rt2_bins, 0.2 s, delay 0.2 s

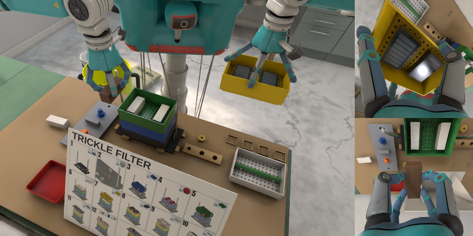R 426 -179 314, 0 1 -100, 91 41 1, 41, tips 0 -27 123, 27 0 123, 0 27 122, -27 0 123. L 385 219 355, 1 0 -100, 89 -46 1, 114, tips 0 64 124, 93 0 112, 0 -64 124, -90 0 114. Base. Camera 860 -15 702, -65 3 -76, -1 100 5

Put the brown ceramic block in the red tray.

0 151 99 134 128 128 128 202 128 128 128 128 128 128 128 128 128 128 128 128 128 128 128 128 128 128 53 128 128 128 128 128 128 128 128 128 128 128 128 128 128 128
